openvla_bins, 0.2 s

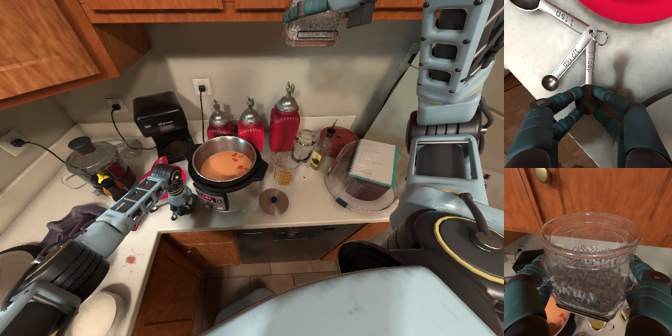R 121 -301 304, -25 -48 84, 96 -20 17, 106, tips 18 -62 131, 19 60 132, -19 57 133, -19 -58 131. L -276 165 714, 0 65 76, 48 -67 57, 13, tips 19 15 131, 19 -14 131, -19 -16 131, -19 16 131. Base. Head -25 49. Camera 679, 0 -65 -76

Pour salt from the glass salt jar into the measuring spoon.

117 133 133 128 126 120 206 128 128 128 128 128 128 128 128 128 128 128 128 129 129 124 129 126 126 0 128 127 128 128 128 128 128 129 127 128 127 127 128 128 128 128 128
